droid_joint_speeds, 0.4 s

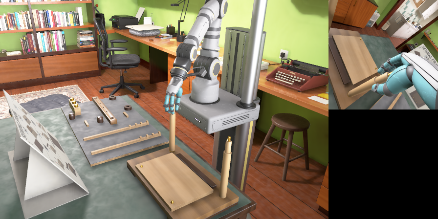R joints -20 -14 12 137 2 17 5, 361 208 209, 2 5 -100, 89 45 4, 26, tips 12 20 105, 20 59 106, 5 59 105. Torso joints 592. Base. Camera 829 972 620, -44 -79 -42, -87 49 0

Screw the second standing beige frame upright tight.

[-0.69, 0.39, -1.12, -0.39, 1.36, 0.94, -2.70, 0.66, 0.000, 0.000, 0.000, 0.000, 0.000, 0.000, 0.000, 0.000, 0.000, 0.000, 0.000, 0.000, 0.000]
